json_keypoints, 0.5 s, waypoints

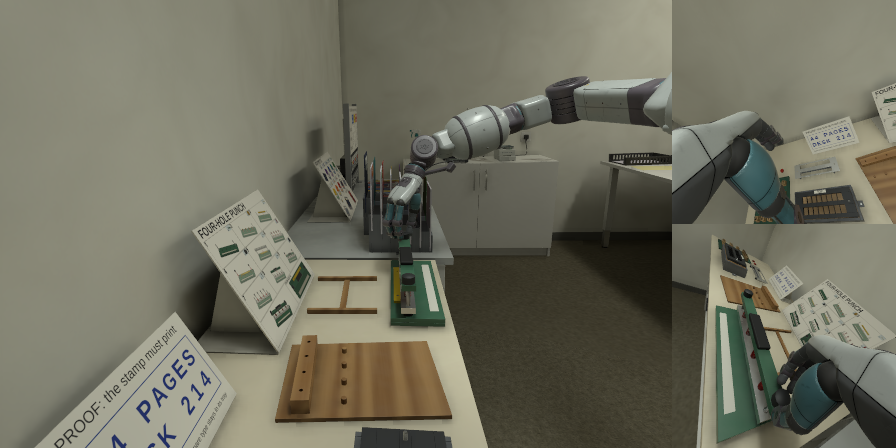R 587 -642 120, 2 1 -100, 79 61 2, 33, tips 21 32 154, 34 88 155, 9 84 155. L 726 148 589, 0 0 -100, -99 -12 0, 119, tips 22 14 152, 30 -130 154, 6 -130 154. Camera 868 541 479, -7 -96 -26, -100 8 -4
{"right": {"points": [583.6, -643.5, 239.6, 565.6, -658.6, 119.0, 607.5, -626.2, 120.3], "thumb": [21.3, 32.5, 153.8], "index": [33.8, 88.2, 154.6], "middle": [9.1, 83.6, 154.7]}, "left": {"points": [726.0, 148.0, 708.8, 656.8, 140.1, 588.9, 794.9, 156.4, 588.7], "thumb": [21.5, 13.6, 151.9], "index": [29.9, -129.6, 153.6], "middle": [5.8, -130.1, 154.5]}}

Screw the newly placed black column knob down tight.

{"right": {"points": [583.3, -642.6, 241.1, 571.0, -653.0, 120.9, 598.1, -631.8, 121.2], "thumb": [22.5, 49.0, 149.6], "index": [33.1, 82.2, 153.0], "middle": [9.1, 75.8, 152.4]}, "left": {"points": [724.5, 149.1, 709.6, 655.4, 141.2, 589.6, 793.5, 157.5, 589.6]}}
